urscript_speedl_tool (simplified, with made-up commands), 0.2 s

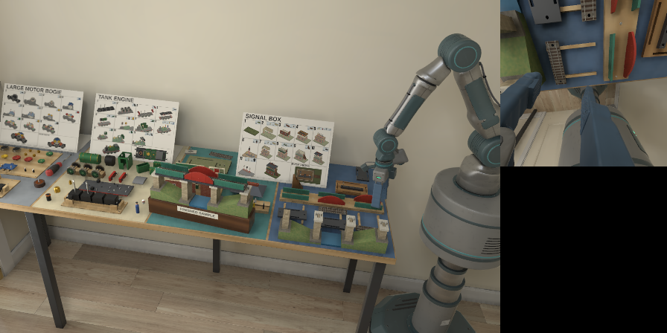R 568 969 1421, 16 99 0, 52 -8 85, 66. Base. Camera 1102, 3 52 86, 100 -5 0

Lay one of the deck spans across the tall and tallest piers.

speedl(in_tool([0.098, 0.192, 0.053, 0.05, 0.02, 0.72]), a=5)
rq_move(67)
set_base([0.000, 0.000, 0.00])
